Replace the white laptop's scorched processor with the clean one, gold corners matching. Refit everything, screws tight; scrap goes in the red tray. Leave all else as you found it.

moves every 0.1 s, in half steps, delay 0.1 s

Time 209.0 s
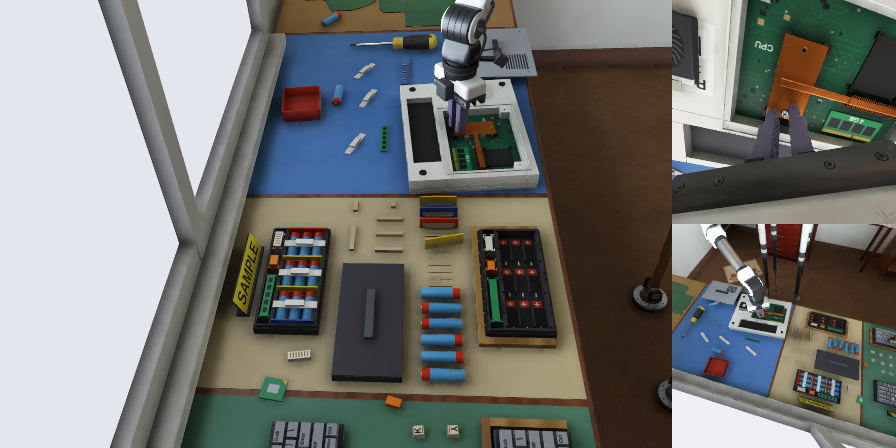C544 R549720550500600500526500403013e603622609

R500500500498630499500
R501500498500630500500
R500500500500630500500
R500500497500630500500
R500500500500630500500
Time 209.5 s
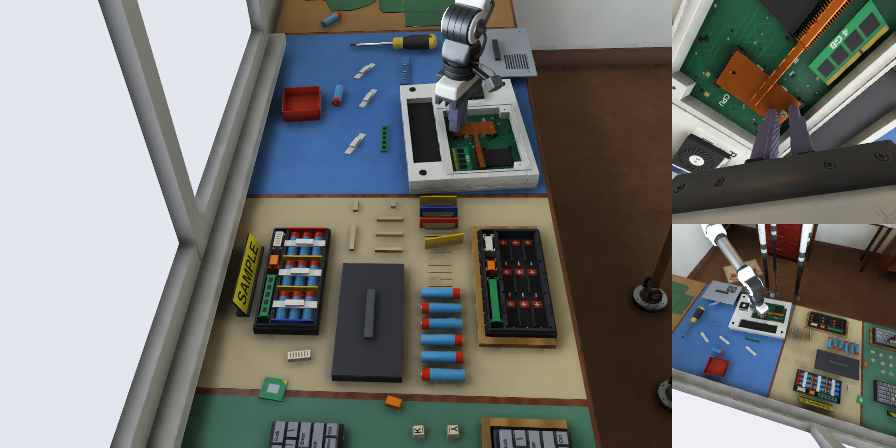C544 R549720550500600500424500435013e603618607

R500500500500630500500
R500500500500630500500
R500502500500630500500
R500504500500604500500
R500502500500558500500
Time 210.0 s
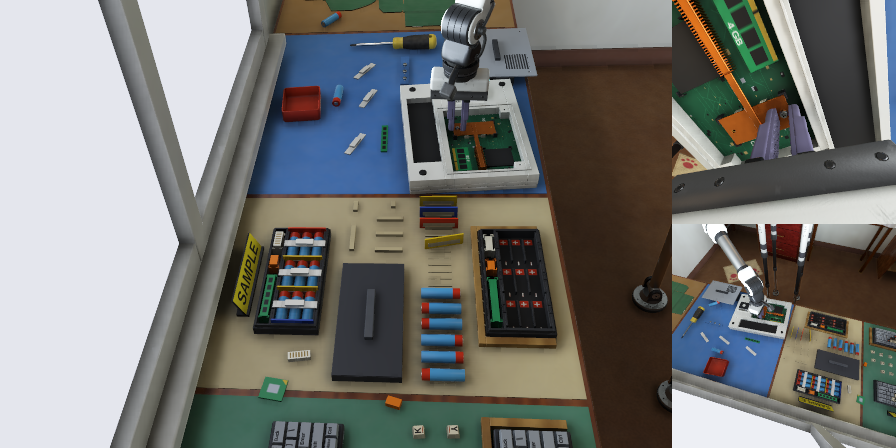C544 R549721550500600500406500535013e601613603

hold
hold
hold
R500500500500498500487
hold
hold
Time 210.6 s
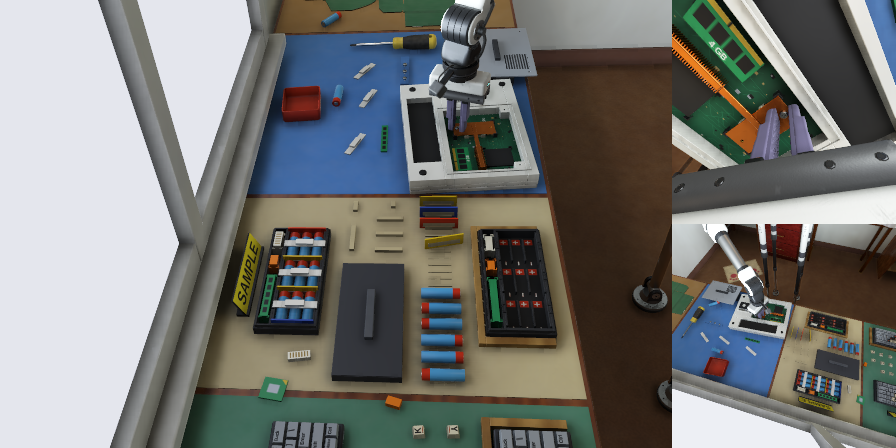C544 R549721550500600500409500542013e601613603

hold
hold
hold
R500500500500474500500
R500500500500426500500
R500500500500388500500
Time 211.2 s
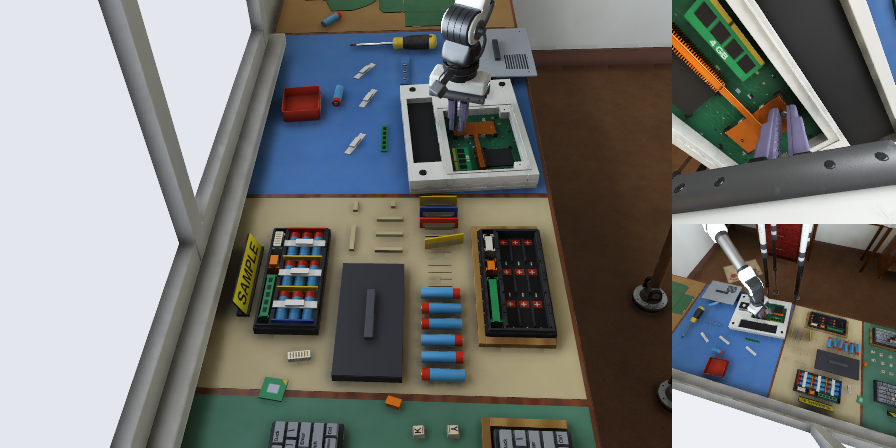C544 R549721550500600500405500531008e602614604

R499500502500372500500
R499500502500370500500
R499500502500368500500
R499500502500368500500
R499500502500368500500
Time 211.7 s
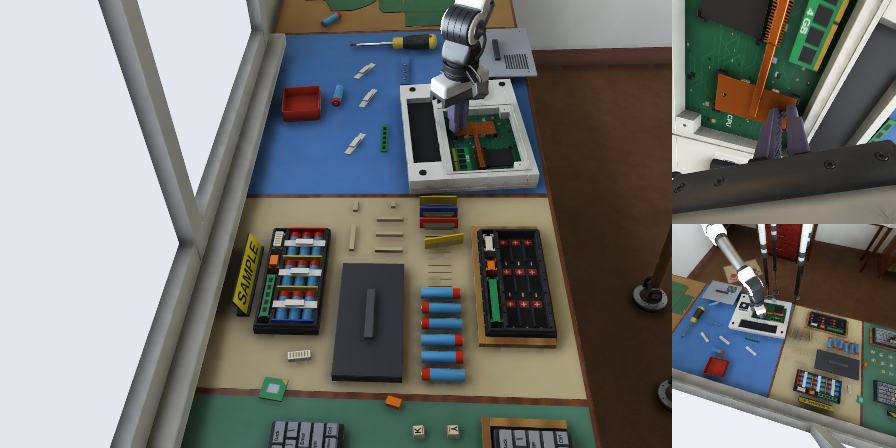C544 R549721550500600500429500430008e602619607

R499500502499370502500
R499500502499370502500
R499500502500368503500
R499500502502368501500
R499500502502368501500
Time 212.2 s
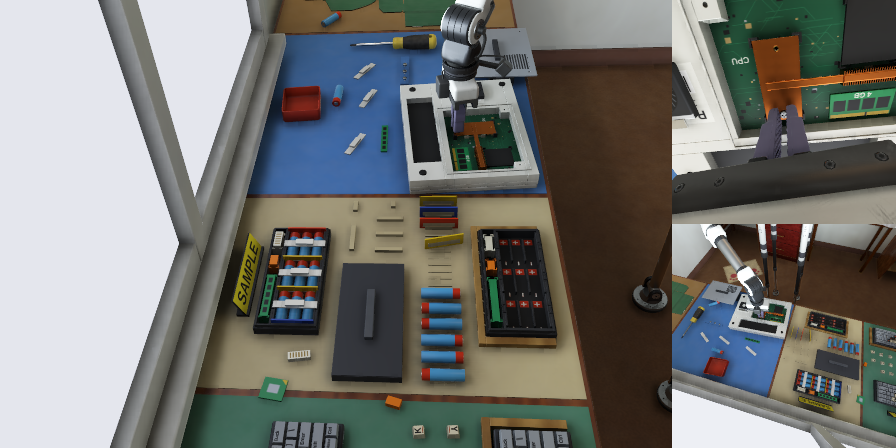C544 R549721550500600500533500406008e603622609

R499500502500370500500
R499500502500370500500
R499500502500368500500
R499500502502368501500
R499500502502368501500
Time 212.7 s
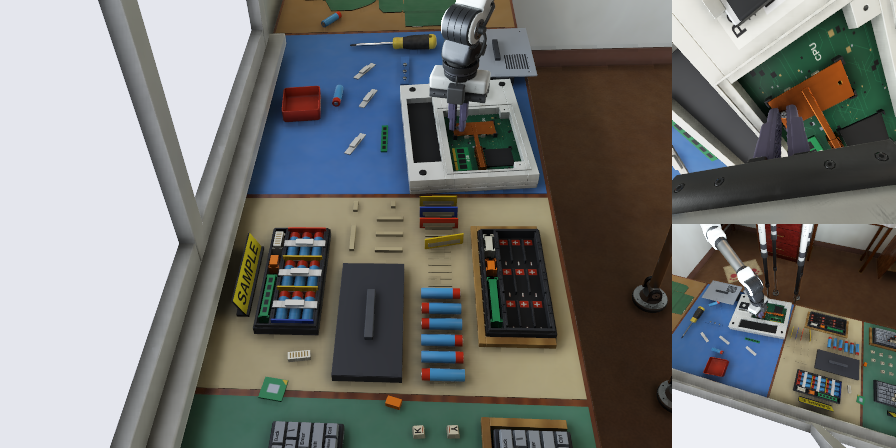C544 R549721550500600500599500489008e604625610

R499500502502370501500
R499500502500370500500
R499500502500368500500
R499500502500368500500
R499500502502368501500
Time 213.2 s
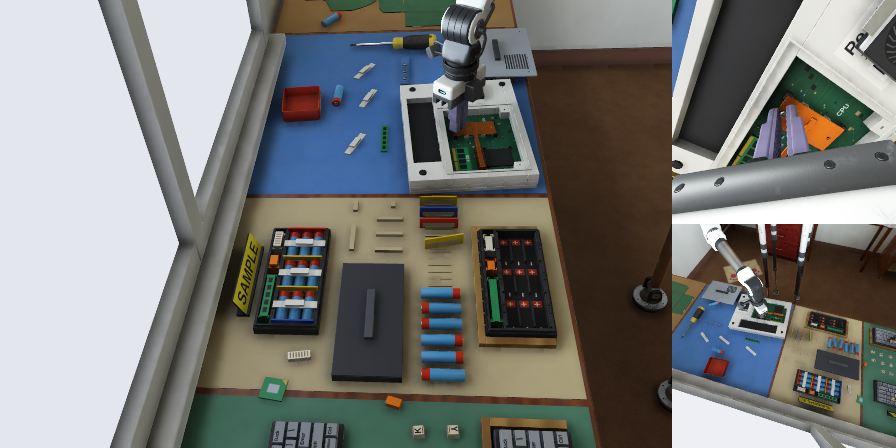C544 R549721550500600499553500585008e604627611

R499500502502370501500
R499500502502368501500
R499500502502368501500
R499500502500396500500
R499500502500444500500
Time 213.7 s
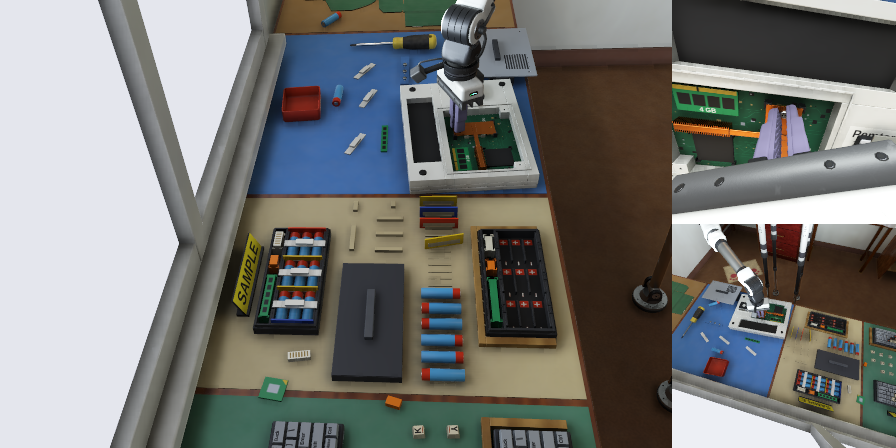C544 R549721550500600500447500585008e605629612

hold
hold
hold
R499500502502500501510
R499500502502500501505
hold
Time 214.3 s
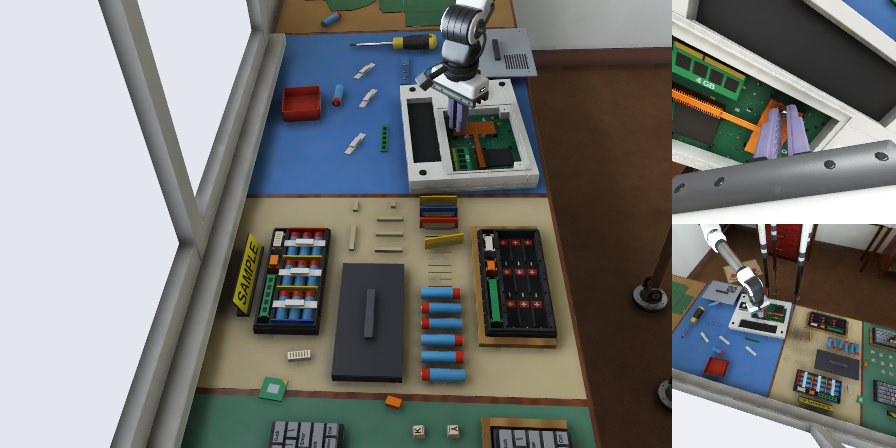C544 R549721550500600500435500576008e605629612

hold
hold
hold
hold
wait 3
R501500498500528500500
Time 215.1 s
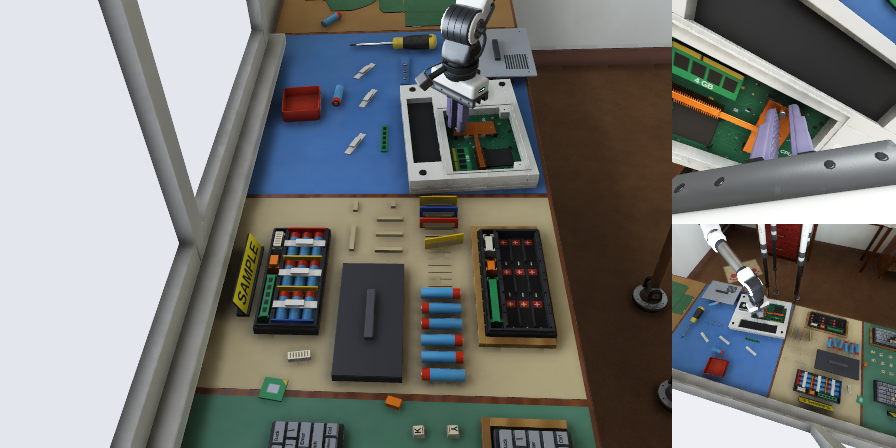C544 R549721550500600500435500576013e605629612

R501498498500576500500
R500496500500614500500
R500496500500628500500
R500498500497630500500
R501500498497632500500
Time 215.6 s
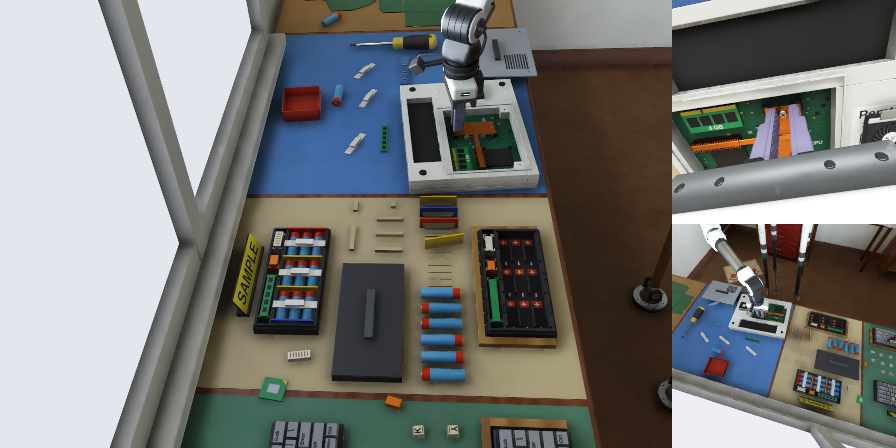C544 R549720550500600500516500599013e604627611

R500500500500632500500
R500500500500632500500
R500500500500632500500
R502502501500632500500
R500500500500630500500
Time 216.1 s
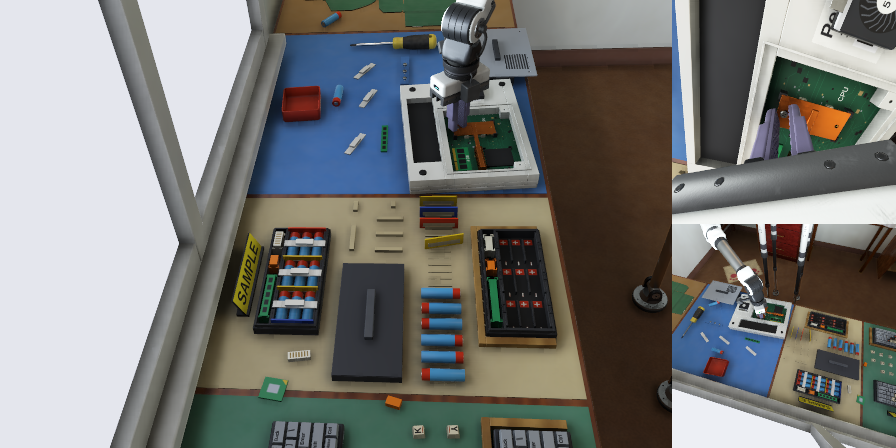C544 R549720550500600500596500527013e604625610

R498500499500630500500
R498500499499632502500
R500500500499632502500
R502500501498632499500
R501500498498630499500
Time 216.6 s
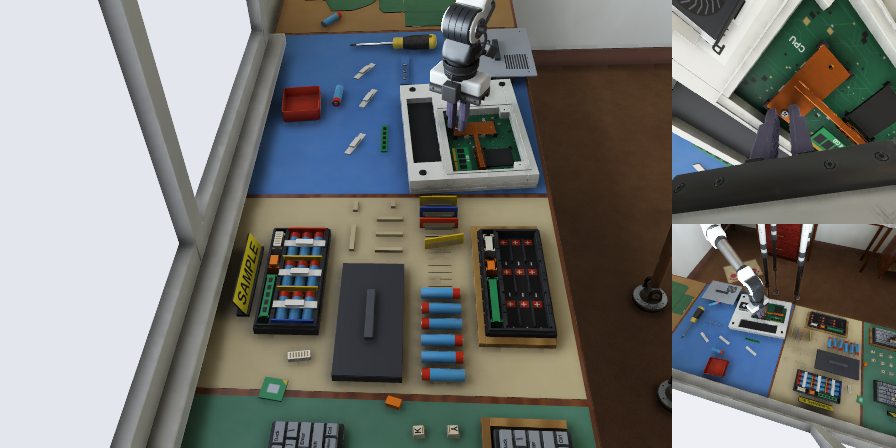C544 R549720550500600500566500425013e604623609

R500500500500630500500
R500500500500630500500
R500500500500632500500
R500500500500632500500
R500500500500632500500
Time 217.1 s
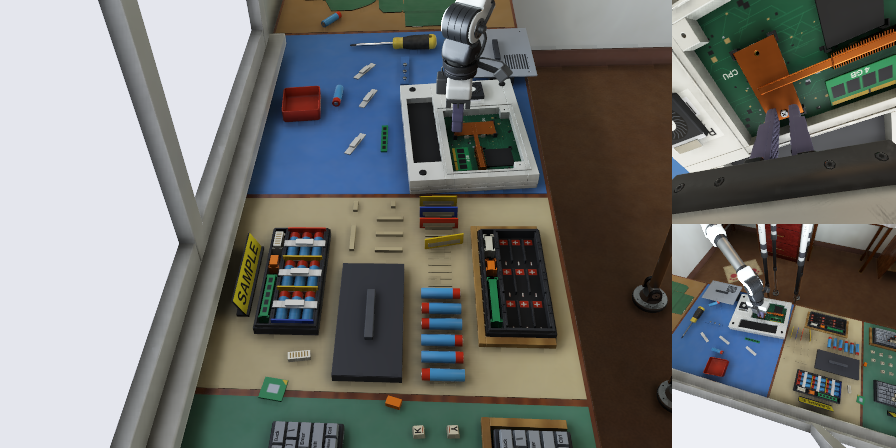C544 R549720550500600500461500408013e603619607

R500500500500632500500
R501500498500630500500
R500500500500630500500
R500500500500630500500
R500504500498632499500
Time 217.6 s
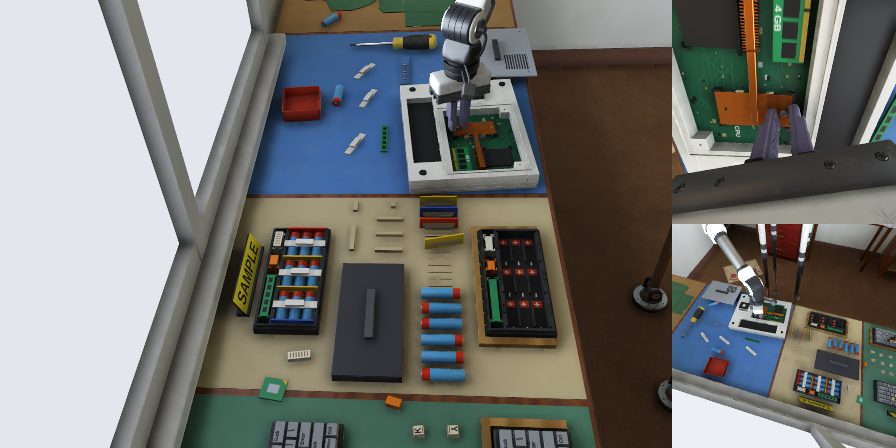C544 R549720550500600500400500496013e602615604

R500504500500604500500
R500502500500558500500
hold
hold
hold
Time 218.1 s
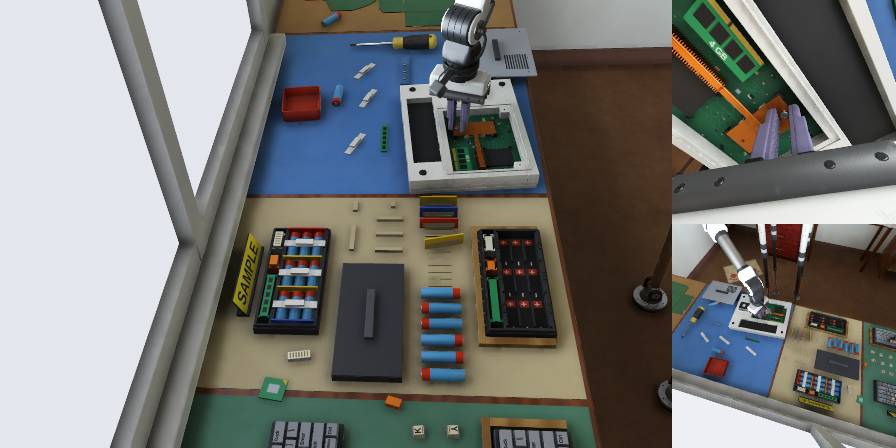C544 R549721550500600500409500542013e601613603

R500500500500498500487
hold
hold
hold
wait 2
R500500500500474500500
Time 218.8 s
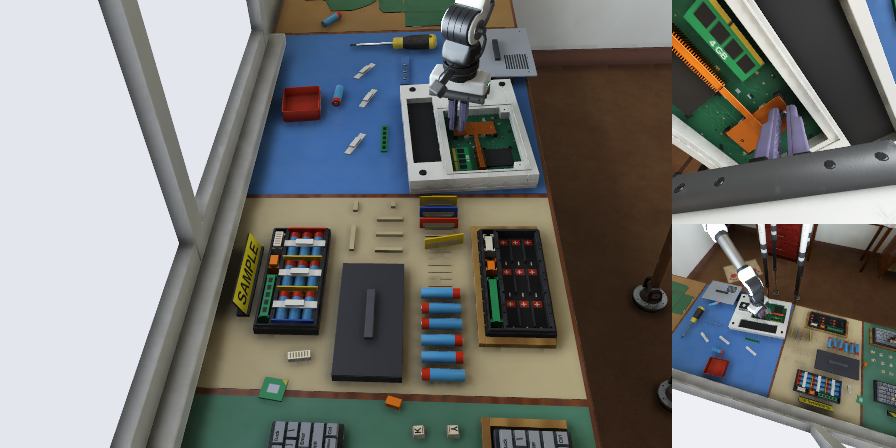C544 R549721550500600500409500542008e601613603

R500500500500426500500
R500500500500388500500
R500500500500372500500
R500500500500370500500
R500500500500368500500
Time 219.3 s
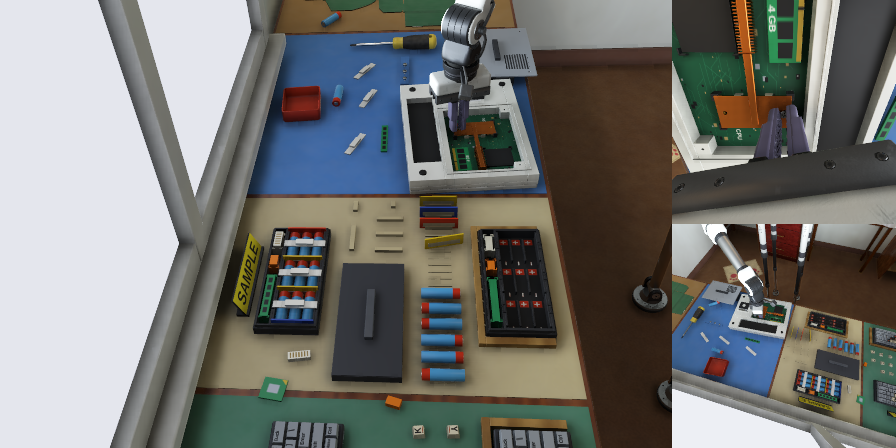C544 R549721550500600500409500457008e602617606

R500500500500368500500
R500500500500368500500
R500500500500370500500
R500500500500370500500
R500500500500368500500
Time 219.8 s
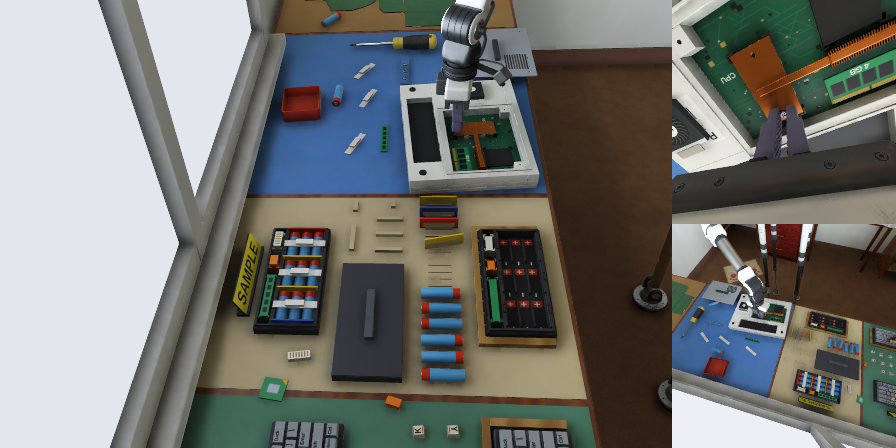C544 R549721550500600500499500400008e603621608

R500500500500368500500
R500500500500368500500
R500500500500370500500
R500500500500370500500
R499500502500368500500
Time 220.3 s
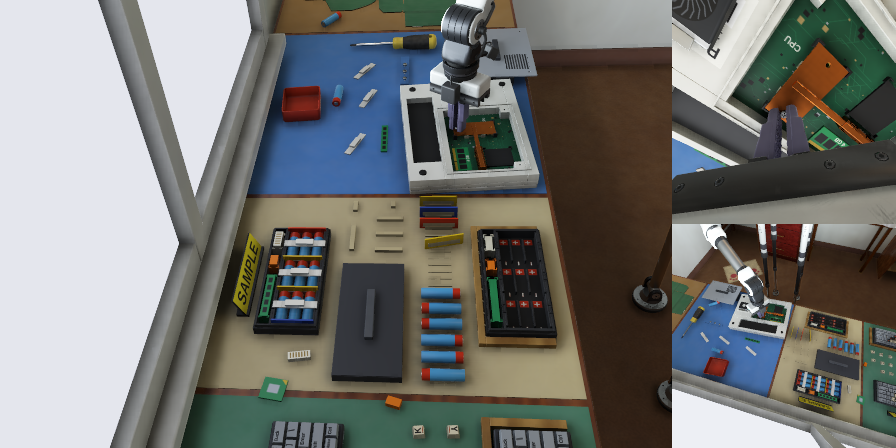C544 R549721550500600500590500456008e604624610

R499500502500368500500
R499500502500368500500
R499500502500370500500
R499500502502370501500
R499500502502370501500
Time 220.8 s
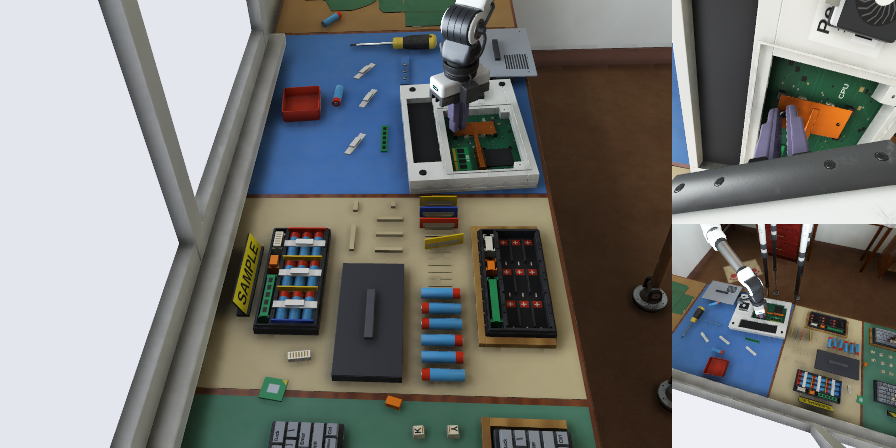C544 R549721550500600500578500562008e604626611

R499500502502368501500
R499500502500368500500
R499500502500368500500
R499500502500368500500
R499500502502368501500
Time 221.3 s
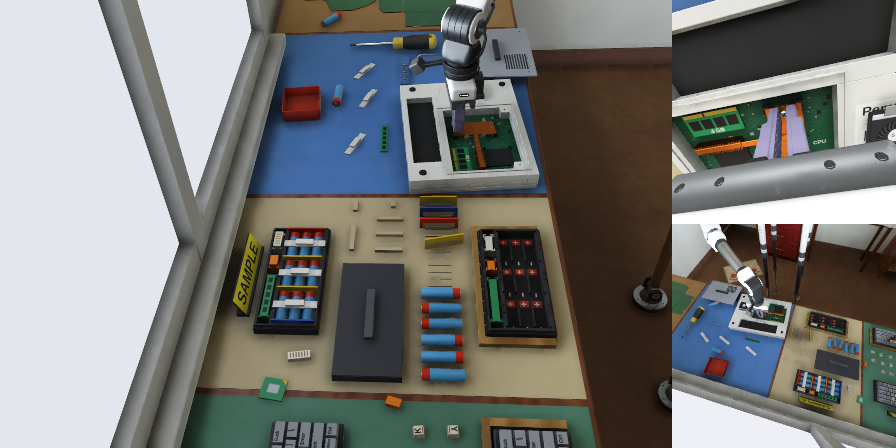C544 R549721550500600500477500597008e605628611

R499500502502396501500
R499500502500444500500
hold
hold
hold
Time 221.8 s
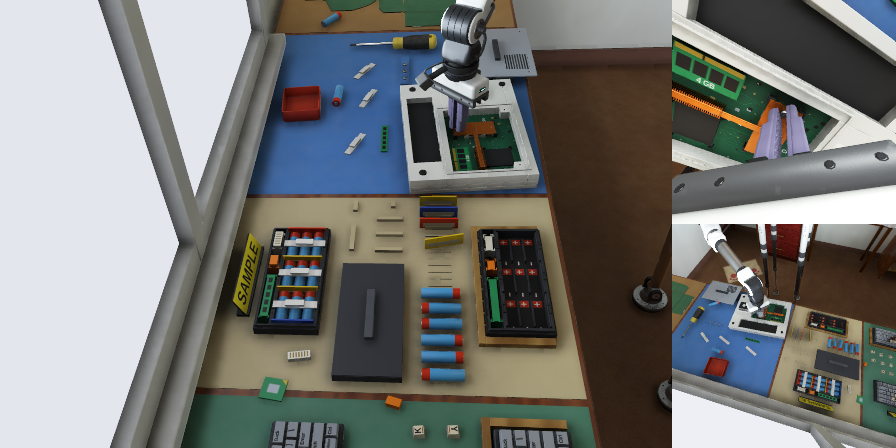C544 R549721550500600500435501576008e605629612

R499500502502500501510
R499500502502500501505
hold
R499500502500502500500
hold
hold
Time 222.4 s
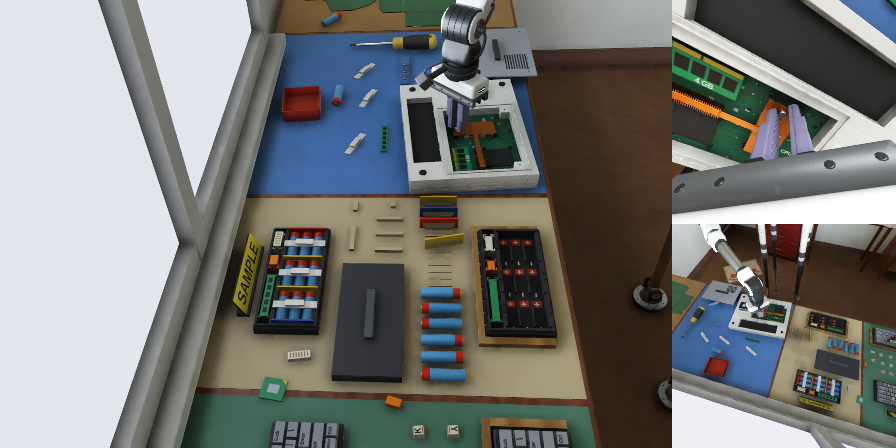C544 R549721550500600500435500576013e605629612

R501500498500528500500
R501500498500574500500
R500500500500614500500
R500500500500628500500
R500500500500632500500
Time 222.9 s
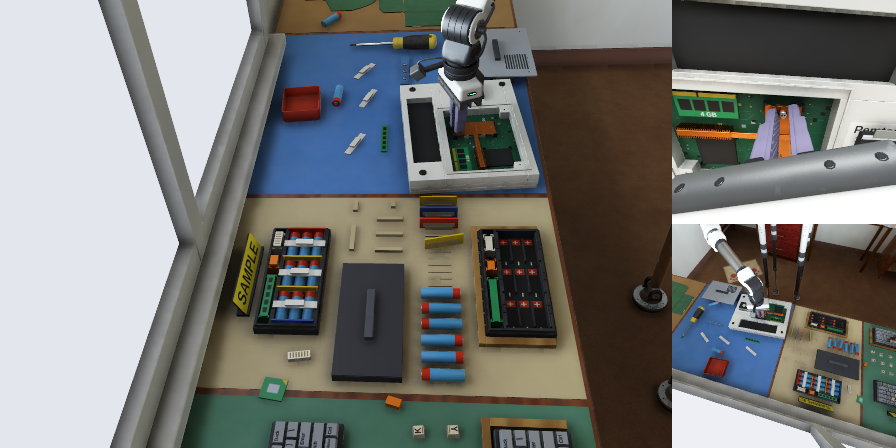C544 R549721550500600500495500600013e604628611

R500500500500632500500
R500500500499632502500
R500500500499630502500
R500500500500630500500
R500500500498632499500
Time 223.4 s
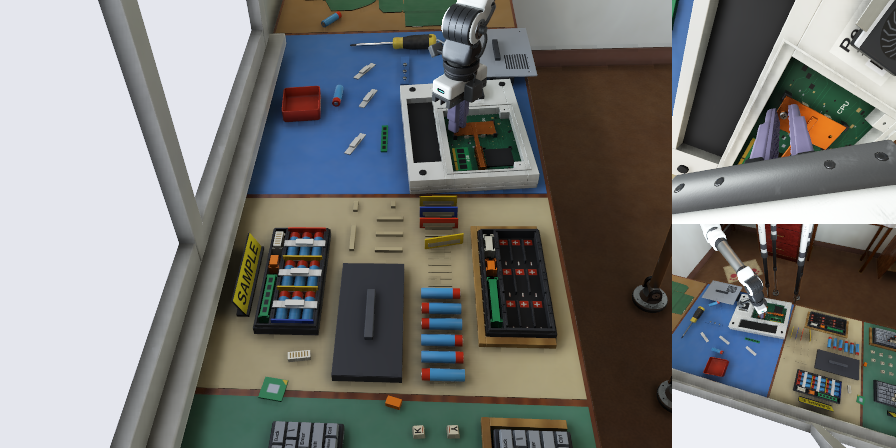C544 R549721550500600500588500548013e604626611

R501500498498632499500
R500500500500632500500
R498498499500630500500
R500500500500630500500
R500500500500632500500
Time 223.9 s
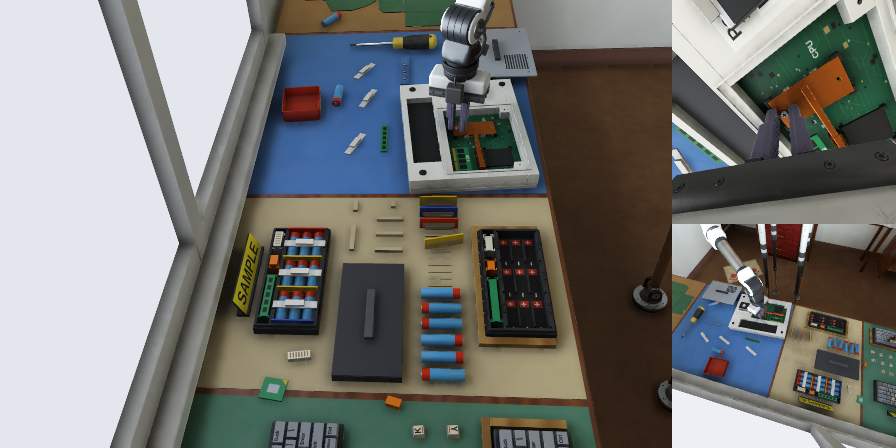C544 R549721550500600500581500442013e604624609

R500500500500632500500
R500500500500632500500
R500500500500630500500
R500500500500630500500
R500500500500632500500
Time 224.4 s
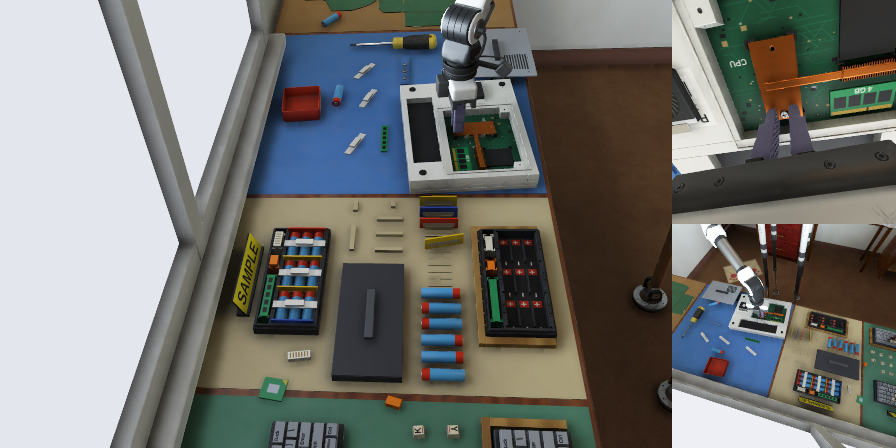C544 R549721550500600500482500402013e603620608

R500500500500632500500
R501500498500632500500
R501500498500630500500
R500500500500630500500
R500498500500630500500
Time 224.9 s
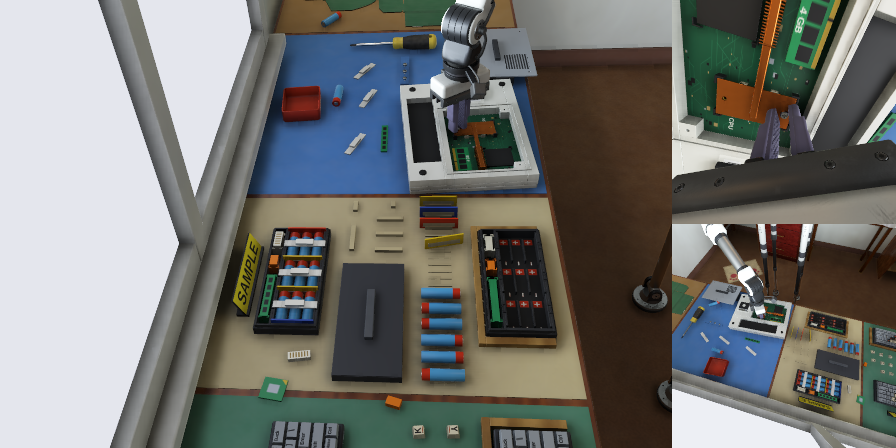C544 R549721550500600500404500474013e602616605

R500500500500632500500
R500500500500604500500
R500500500500558500500
hold
hold
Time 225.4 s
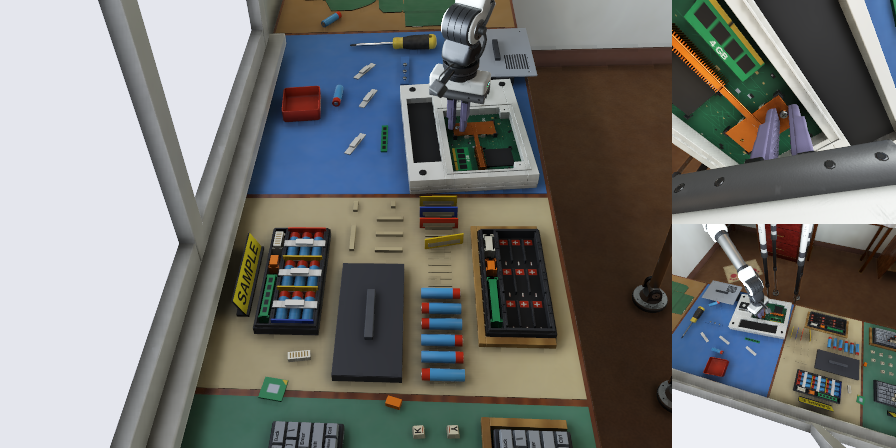C544 R549721550500600500410500543013e601613603

hold
R500500500500498500487
hold
hold
hold
R500500500
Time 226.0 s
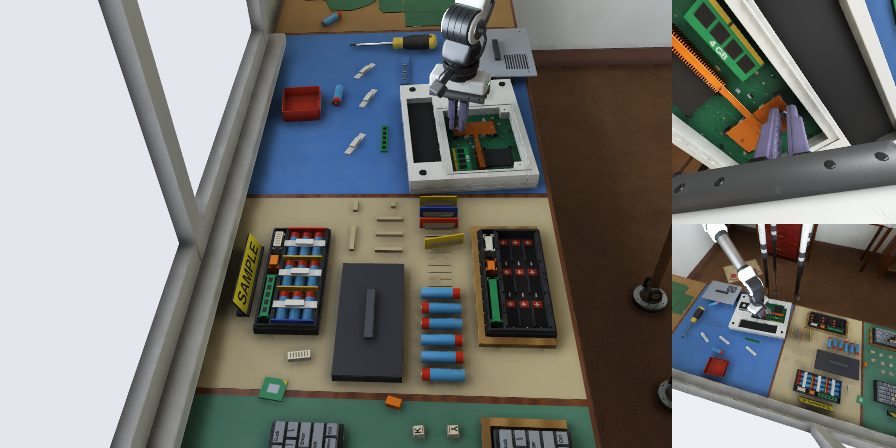C544 R549721550500600500409500542007e601613603

hold
R500500500500474500500
R500500500500426500500
R500500500500386500500
R500500500500372500500
R500500500500370500500
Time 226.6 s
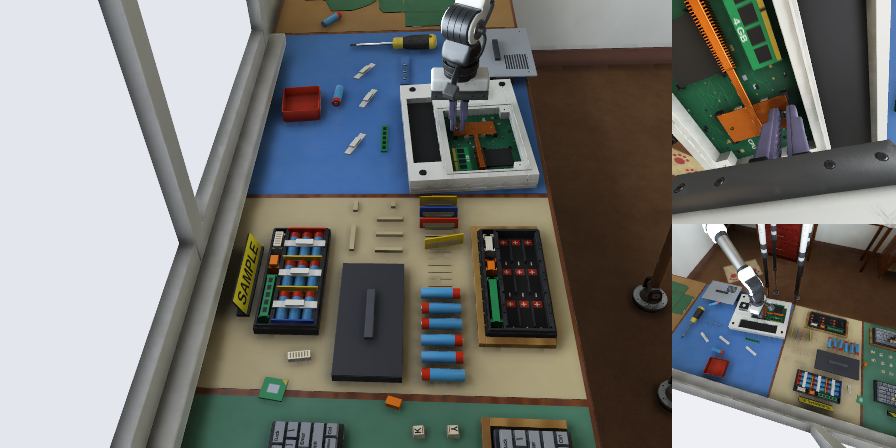C544 R549721550500600500401500489007e602616605

R500500500500370500500
R500500500500368500500
R500500500500368500500
R500500500500368500500
R500500500500370500500
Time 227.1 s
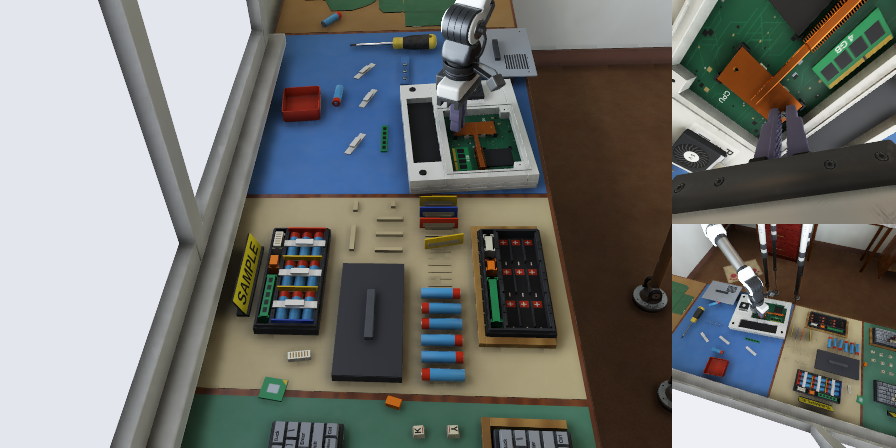C544 R549721550500600500466500406007e603620608

R500500500500370500500
R500500500500368500500
R500500500500368500500
R500500500500368500500
R500500500500370500500
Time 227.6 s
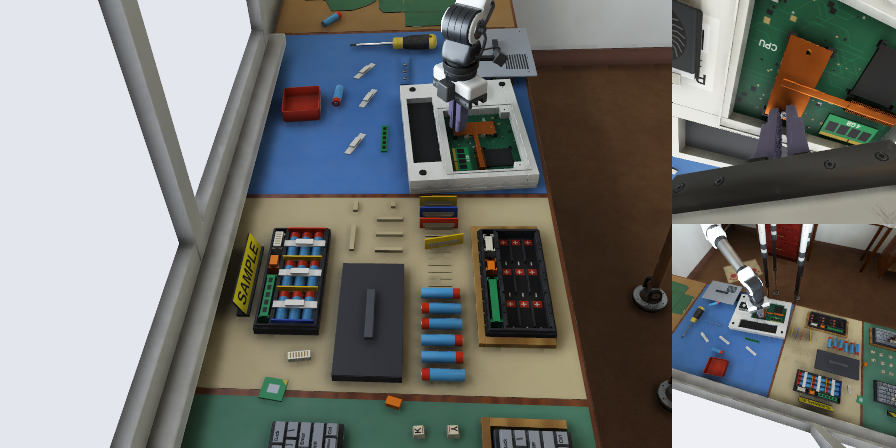C544 R549721550500600500571500429007e604623609

R500500500500370500500
R499500502500368500500
R499500502500368500500
R499500502500368500500
R499500502500370500500
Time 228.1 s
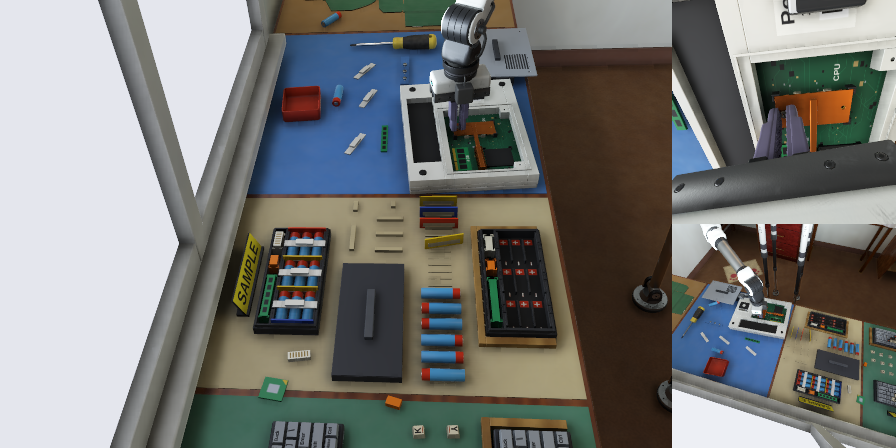C544 R549721550500600500594500533007e604626610

R499500502502370501500
R499500502502368501500
R499500502500368500500
R499500502500368500500
R499500502500370500500
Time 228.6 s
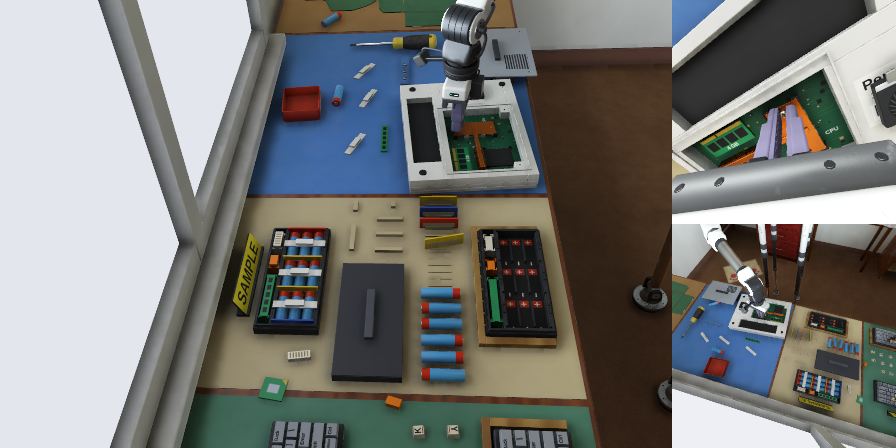C544 R549721550501600500511500599007e604628611

R499500502500370503500
R499500502500396500500
R499500502500442500500
hold
hold
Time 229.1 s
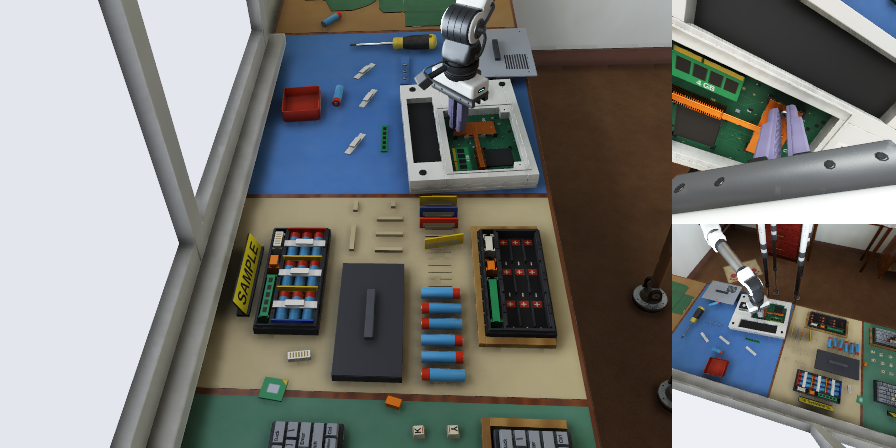C544 R549721550501600500435501576008e605629612

hold
R499500502502500501510
R499500502502500501505
hold
hold
R501500498500528500500
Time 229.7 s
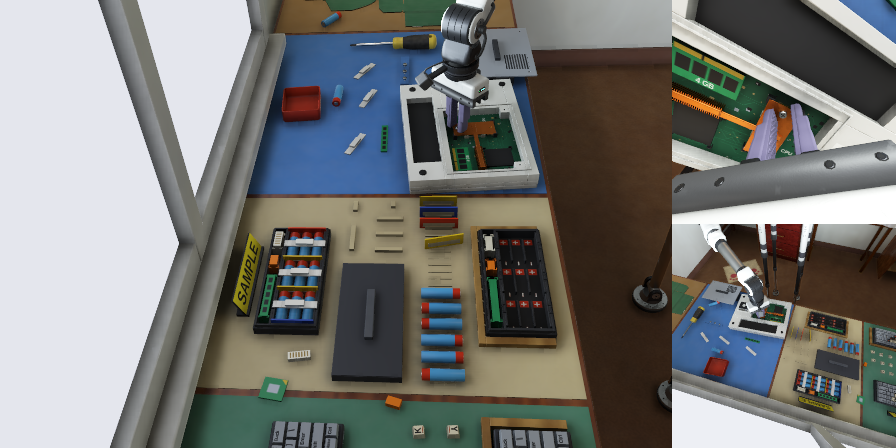C544 R549721550500600500435500576018e605629612

R501500498500576500500
R500500500500614500500
R500500500500628500500
R500500500499630502500
R500500500499632502500
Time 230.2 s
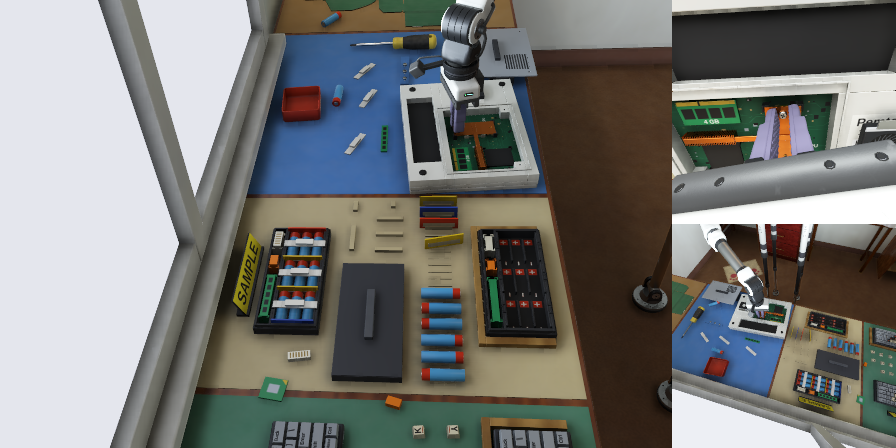C544 R549721550500600501506499600013e604628611

R500500500497632500500
R500500500498632499500
R500500500498632499500
R500500500500632500500
R500500500500630500500
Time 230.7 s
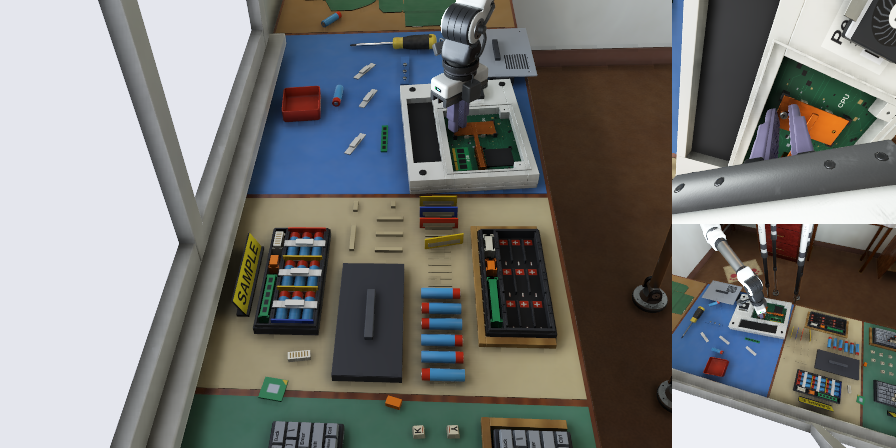C544 R549721550500600500593500537013e604626611

R501500498500630500500
R501500498500632500500
R500500500500632500500
R500500500500632500500
R500500500500630500500
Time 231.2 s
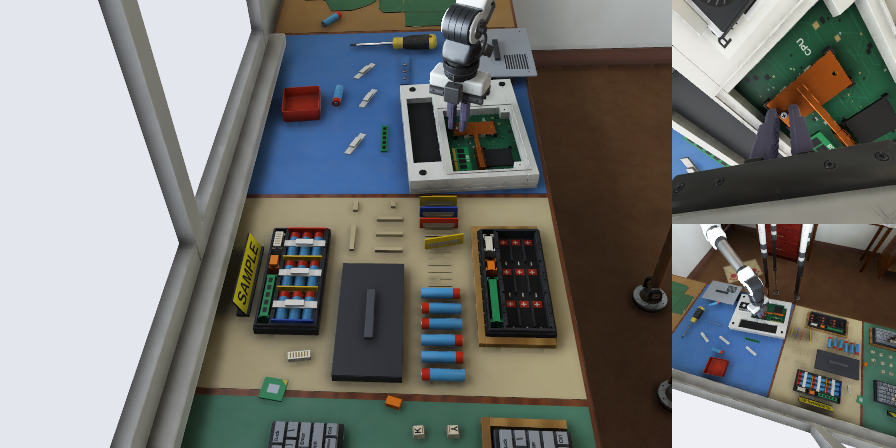C544 R549721550500600500574500433013e604623609

R500500500500630500500
R500500500500630500500
R500500500500632500500
R500500500500632500500
R500500500499632502500
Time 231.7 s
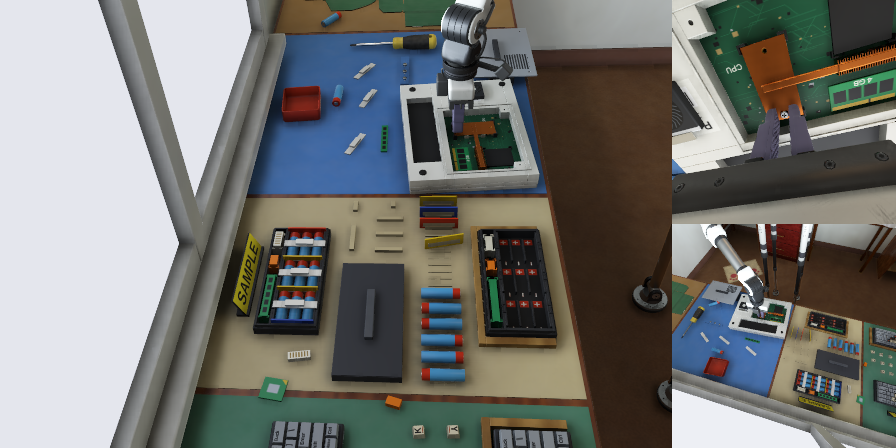C544 R549721550500600500471500404013e603620608

R498500499499630502500
R500498500500630500500
R500500500498632499500
R500500500498632499500
R500500500500632500500
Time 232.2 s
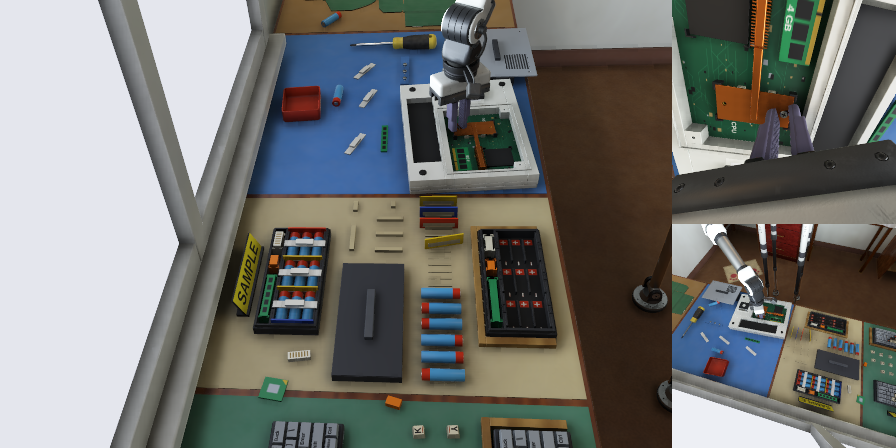C544 R549721550500600500401500485013e602616605

R501500498500604500500
R501500498500556500500
hold
hold
hold
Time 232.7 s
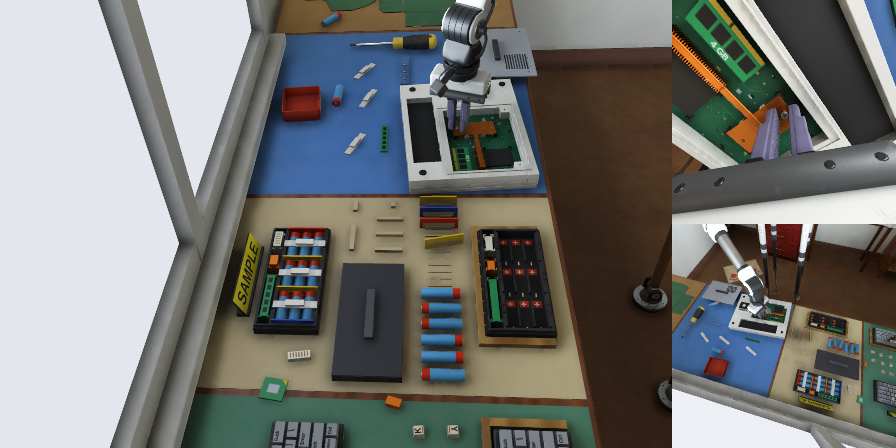C544 R549721550500600500409500542013e602613604

R500500500500500500487
hold
hold
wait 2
R500500500
R500500500500492500500
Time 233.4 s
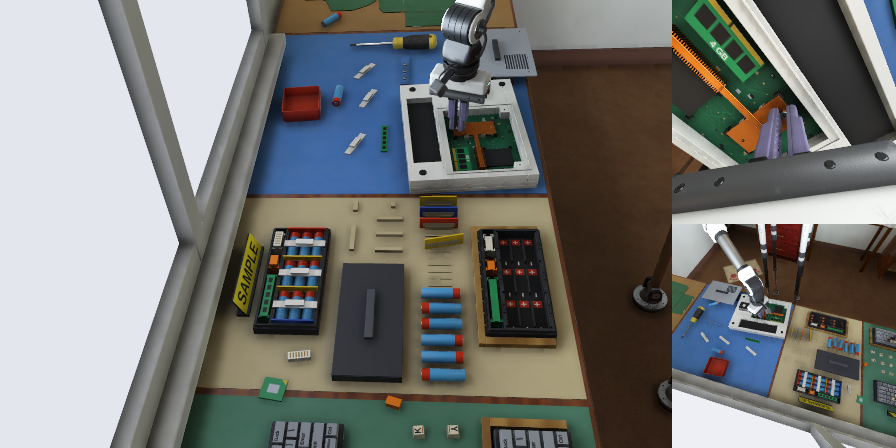C544 R549720550500600500409500542008e602613604

R500500500500450500500
R500500500500404500500
R500500500500376500500
R500500500500370500500
R500500500500368500500
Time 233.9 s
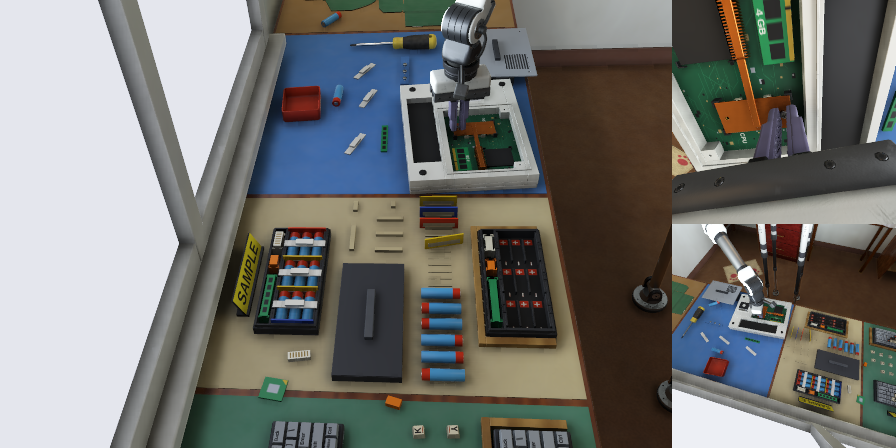C544 R549720550500600500405500468008e602617606

R500500500502368501500
R499500502502368501500
R499500502500370500500
R499500502500370500500
R499500502500368500500
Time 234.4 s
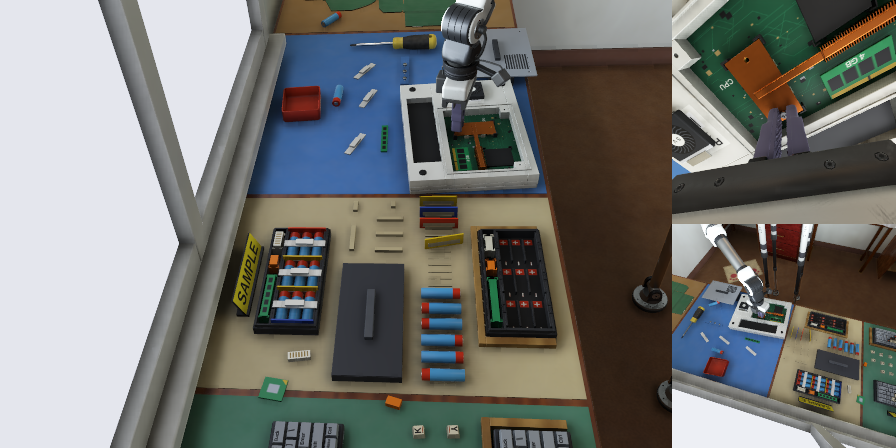C544 R549720550500600500488500401008e603621608

R500500500502368501500
R499500502500368500500
R499500502500370500500
R499500502500370500500
R500500500499368502500
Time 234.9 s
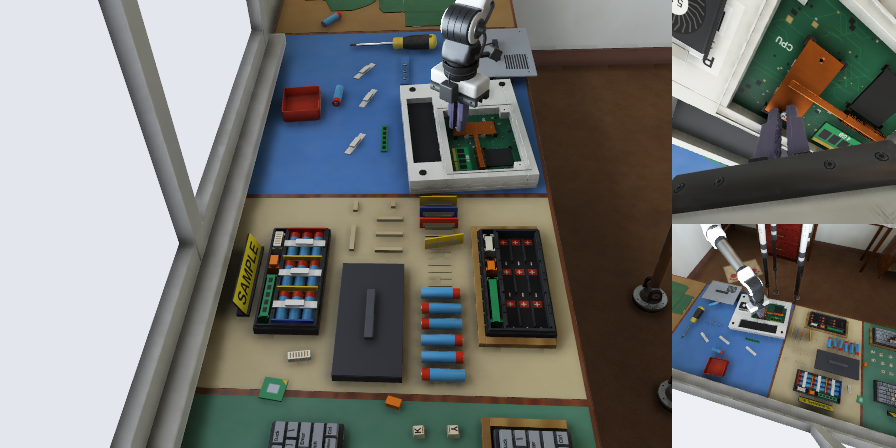C544 R549720550500600500584500446008e604624610

R500500500500368500500
R500500500500368500500
R500500500502370501500
R500500500500370500500
R500500500500368500500
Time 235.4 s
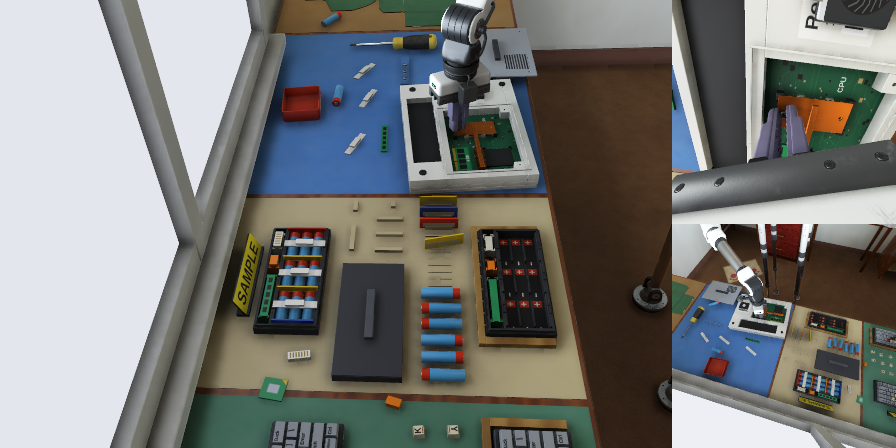C544 R549720550500600500585500553008e604626611

R500500500500368500500
R500500500500368500500
R500500500500368500500
R499500502500368500500
R499500502500370500500
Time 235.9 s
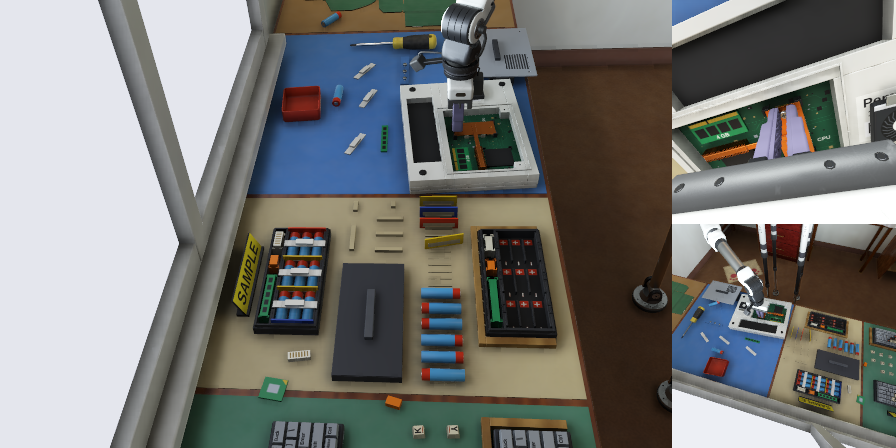C544 R549720550500600500488500599008e605628611

R499500502502378501500
R499500502502418501500
hold
R499500502500494500500
hold
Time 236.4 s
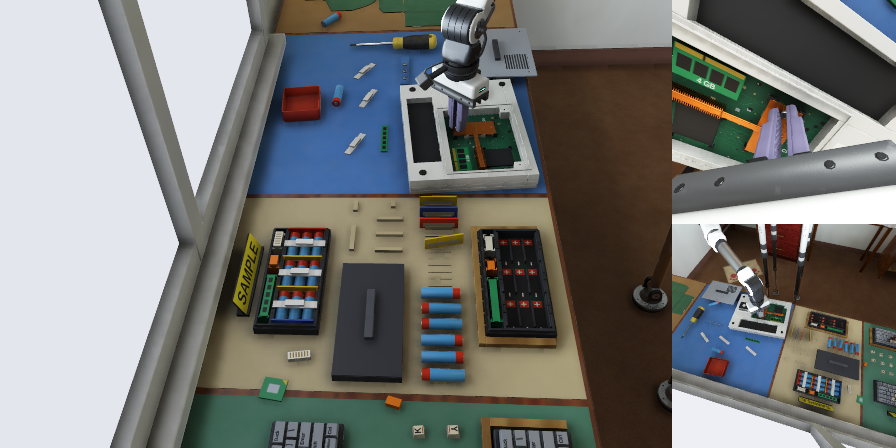C544 R549720550500600500435500576008e605629612

hold
R500500503500502500510
R500500503500502500505
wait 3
R500500500500500500500
R501500498500526500500
